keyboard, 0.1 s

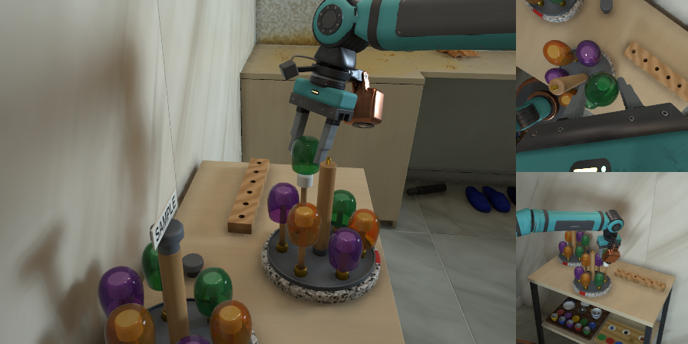R 90 336 705, -24 95 -19, -63 0 78, 55. Camera 1316, 0 47 88, 100 0 0

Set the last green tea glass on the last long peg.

> f7 x1
